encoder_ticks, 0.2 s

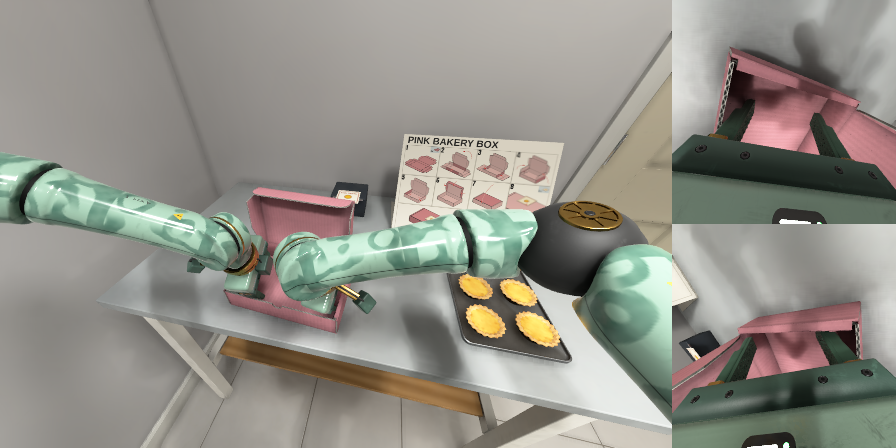R joints 107 -6 -105 93 97 -105 56, 501 78 51, 52 -11 -85, -84 14 -53, 82. L joints -48 130 41 125 79 -64 17, 505 259 31, 41 4 -91, 91 10 41, 77. Torso joints 230. Base. Head 12 37. Camera 197 17 458, 78 16 -61, 20 -98 0
3265,1974,856,3106,3152,848,2688,82,1496,3533,2512,3473,2946,1325,2246,77,230,0,0,2048,2182,2473

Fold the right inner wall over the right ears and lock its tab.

3268,1968,849,3090,3180,833,2678,79,1479,3532,2510,3472,2912,1327,2266,79,230,0,0,2048,2182,2473
